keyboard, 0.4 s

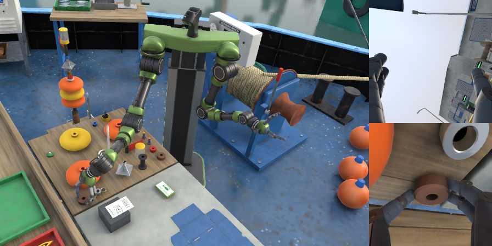R -380 1356 1013, -18 91 -38, 90 0 -43, 44, tips 0 -30 144, 12 31 146, -12 31 146. L 644 1079 1369, 55 -59 -59, 40 81 -43, 126, tips 0 75 145, 12 -74 147, -12 -74 147. Base. Camera 2178, 6 63 78, 100 -10 0

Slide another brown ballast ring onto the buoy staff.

R> r16 x15
